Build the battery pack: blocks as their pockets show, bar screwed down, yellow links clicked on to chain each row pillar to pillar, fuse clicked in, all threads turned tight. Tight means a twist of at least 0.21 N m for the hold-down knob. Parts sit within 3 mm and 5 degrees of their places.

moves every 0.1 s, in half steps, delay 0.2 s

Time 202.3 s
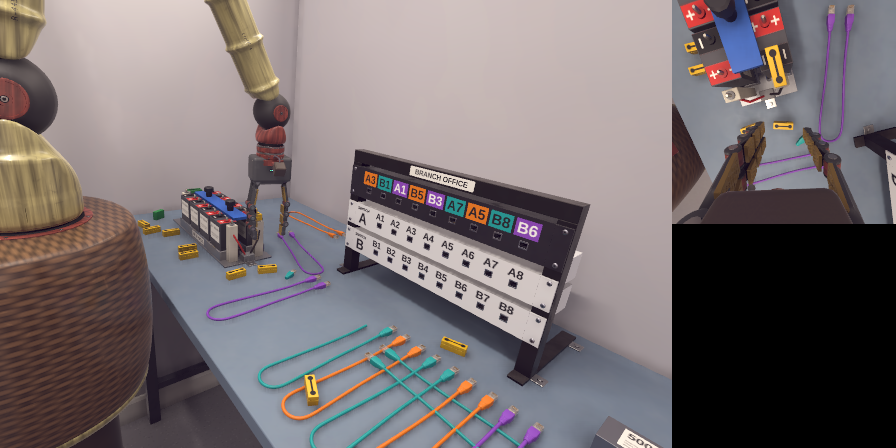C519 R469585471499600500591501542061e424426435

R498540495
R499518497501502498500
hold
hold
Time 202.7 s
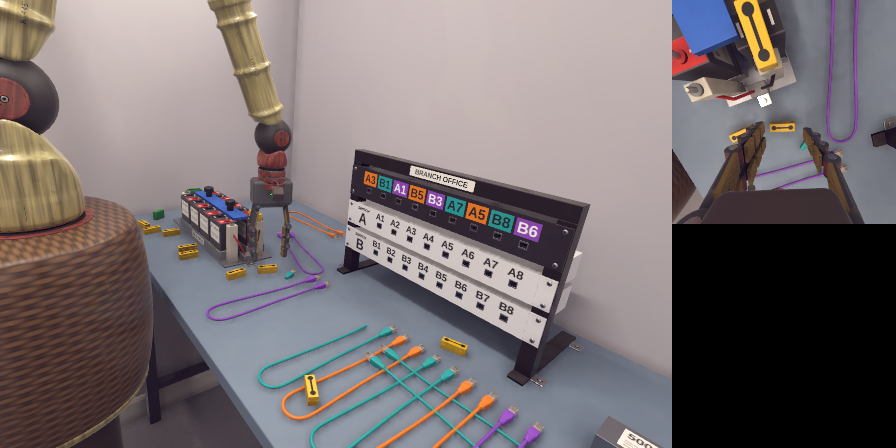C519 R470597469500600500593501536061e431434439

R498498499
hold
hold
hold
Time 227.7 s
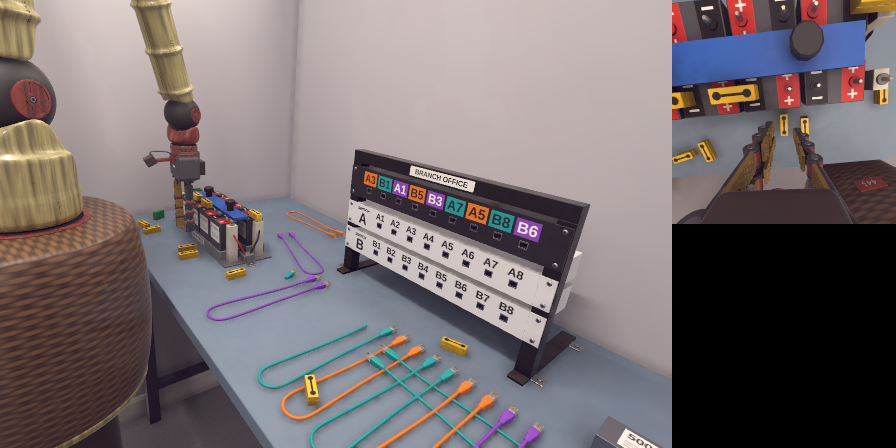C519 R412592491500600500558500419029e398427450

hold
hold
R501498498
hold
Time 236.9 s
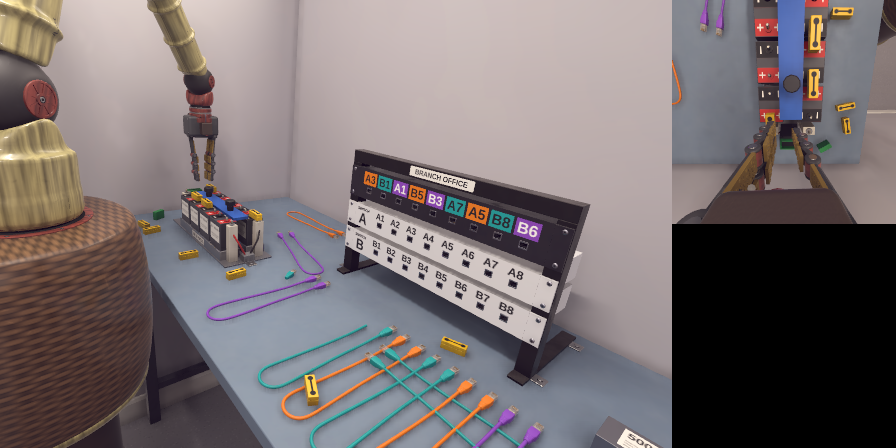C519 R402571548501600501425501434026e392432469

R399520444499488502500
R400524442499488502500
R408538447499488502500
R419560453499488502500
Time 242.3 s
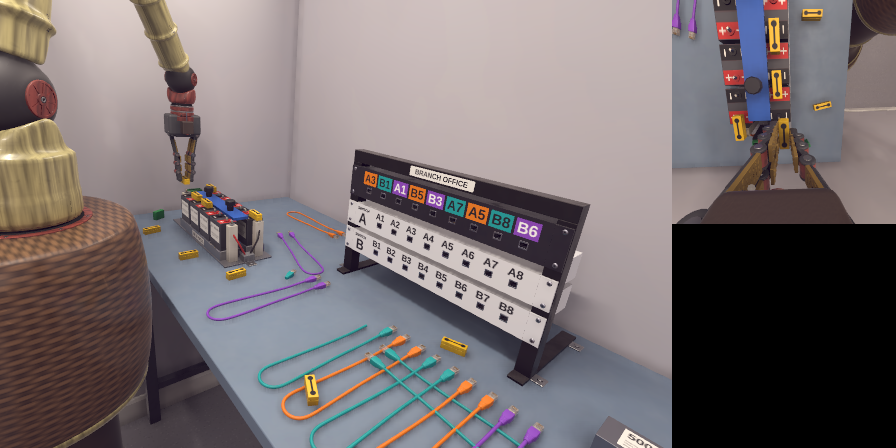C519 R395571541499600499422499437015e387429464

R500506496501500498500
hold
R499498497
hold
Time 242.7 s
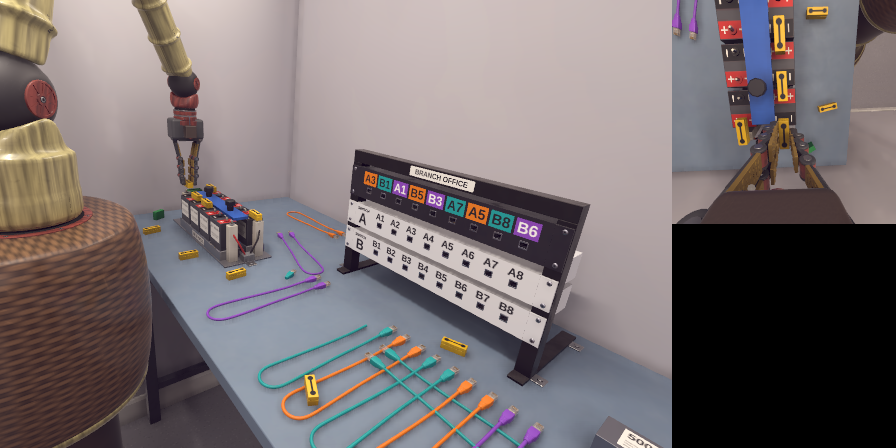C519 R395573541500600499422500437015e388430466

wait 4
R500494496
hold
hold
hold
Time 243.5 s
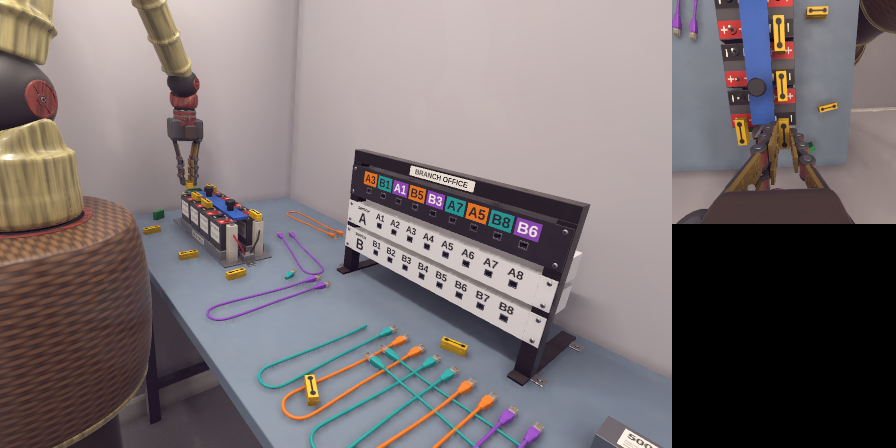C519 R395573541500600499422500437015e388430466

R499506497
R499514497502502501500
R499520497
R499520497
R499520497
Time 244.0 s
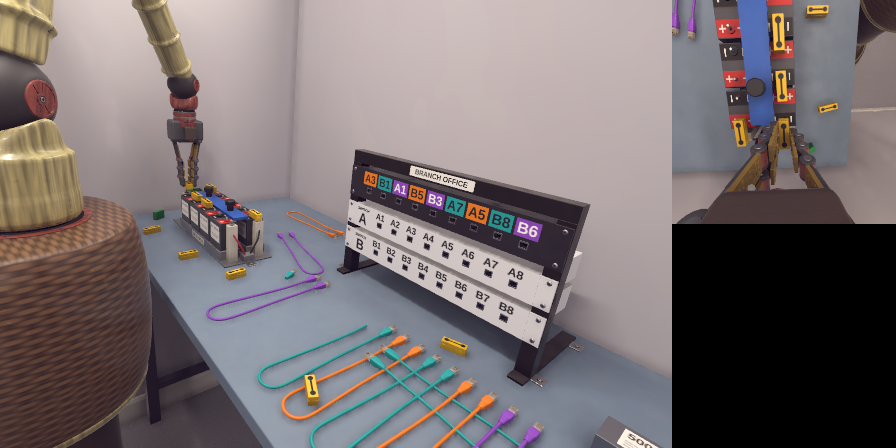C519 R395575541500600500422500437015e388431467

R499520497
R499524497
R499530497
hold
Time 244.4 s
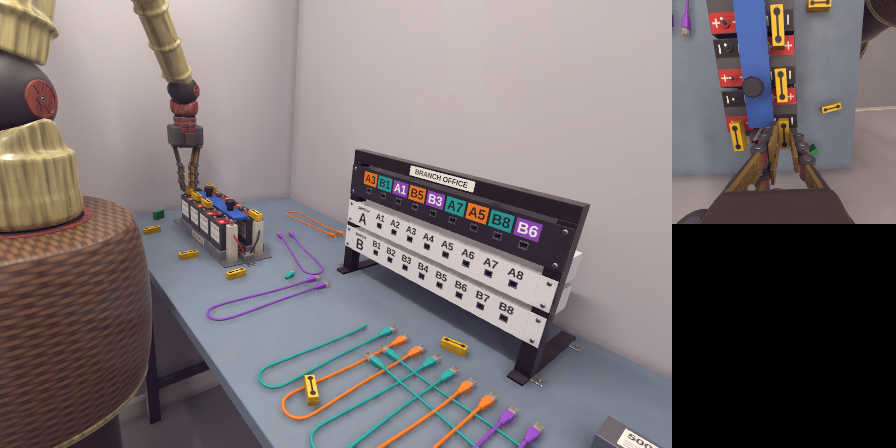C519 R395578541500600500422500438015e388433468

hold
R499522497
R499514497
R499506497
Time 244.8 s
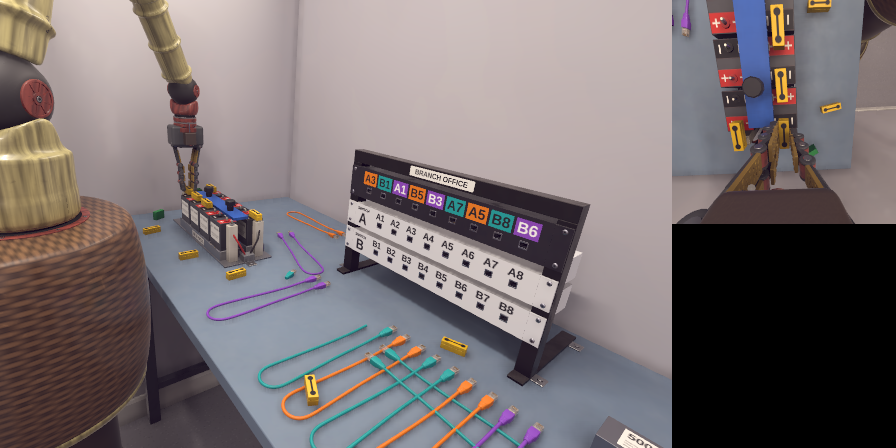C519 R395578541500600500422500438015e388434469

R499498497
R499496497
hold
hold
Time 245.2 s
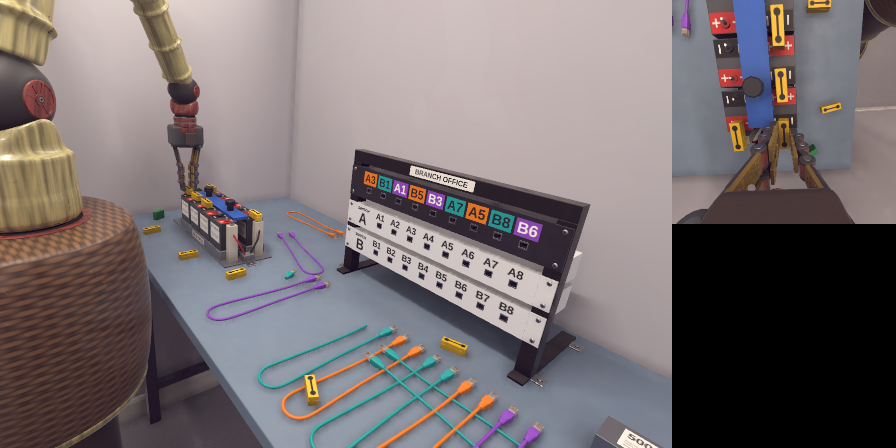C519 R395578541500600500422500438015e388433469

R499490497
R499482497
R499472497
R499464497
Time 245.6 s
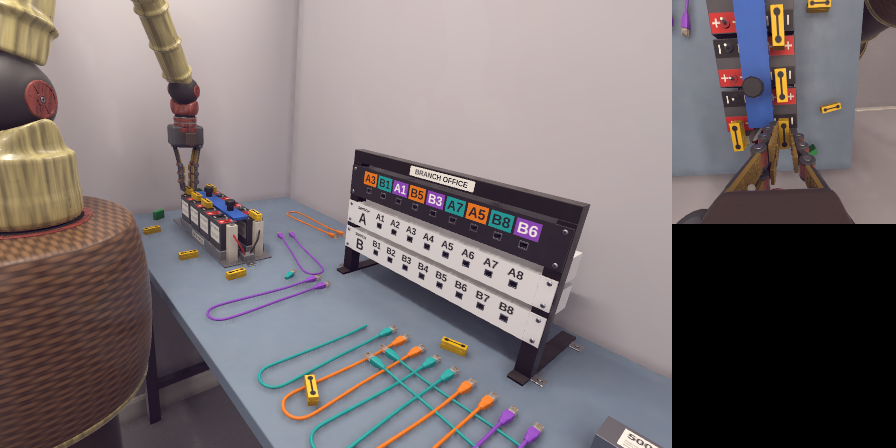C519 R395578541500600500422500438015e388433468

R498466495
R499488493
hold
hold
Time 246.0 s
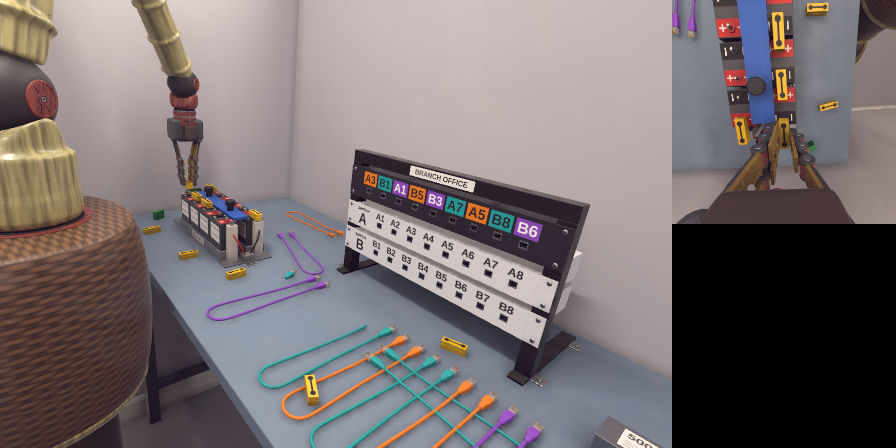C519 R395573541500600501422500438015e388430465

R501496498
R500496496
R500502496
R502512497501498498500
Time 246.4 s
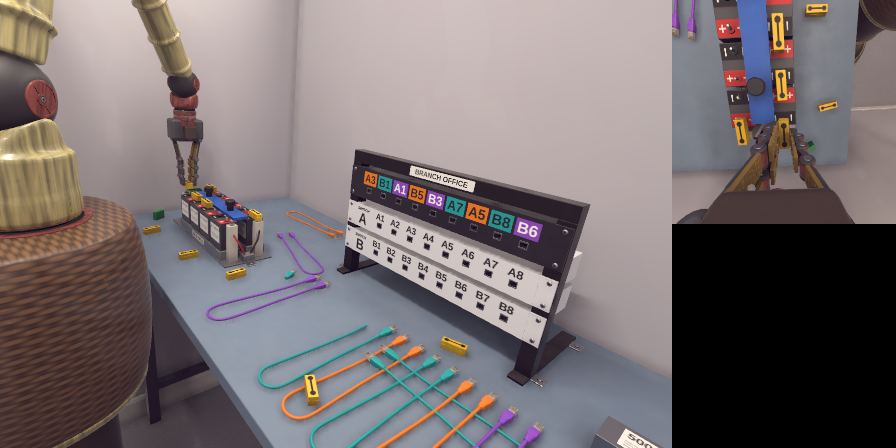C519 R395573541500600500422500438015e388430466

R502520497
R501522498
R501522498
R501520498
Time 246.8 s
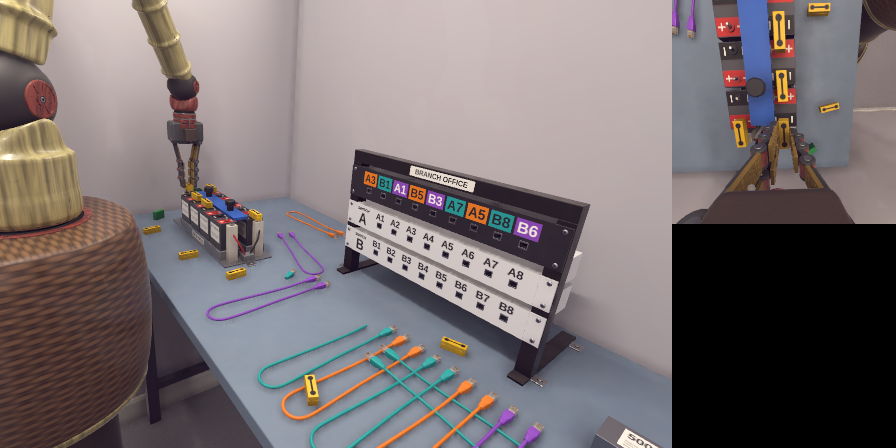C519 R395576541500600500422500437015e388431467

R502524497
R501530498
hold
hold
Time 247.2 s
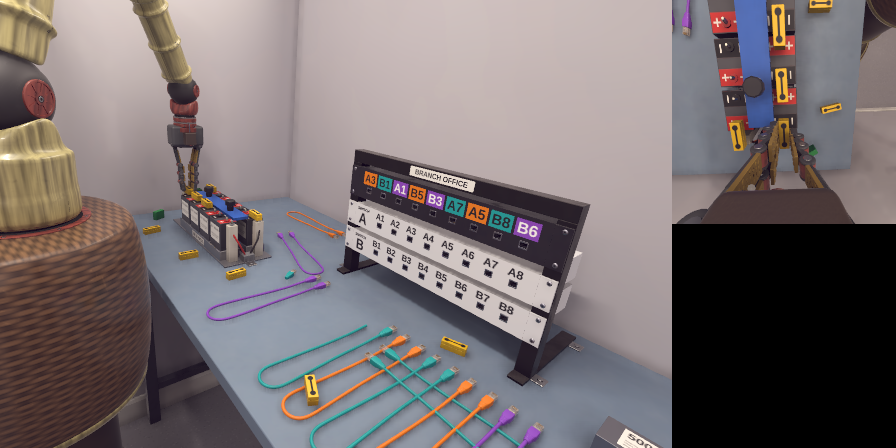C519 R395578541500600500422500437015e388433469

R502522497
R502512497
R502504497
R502494497
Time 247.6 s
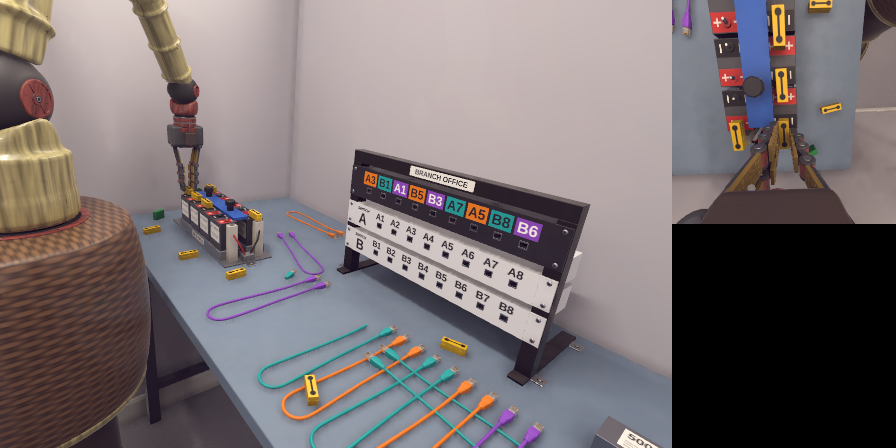C519 R395578541500600500422500437015e388434469

hold
hold
R502492497503500499510
hold
